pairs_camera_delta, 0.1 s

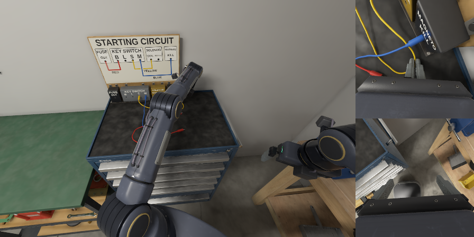R 332 143 438, 15 45 88, 91 30 -30, 110. L 19 -105 870, -27 58 77, 45 -63 63, 3. Base. Head 25 45. Camera 559, 0 -71 -71

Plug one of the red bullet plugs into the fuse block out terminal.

R: position x=+0 y=+0 z=+0 | L: position x=+0 y=-1 z=+1 rotation rx=+1.0 ry=-0.7 rz=+2.1 grip=+19 | base forward=+0 left=+0 turn_left=+0.0
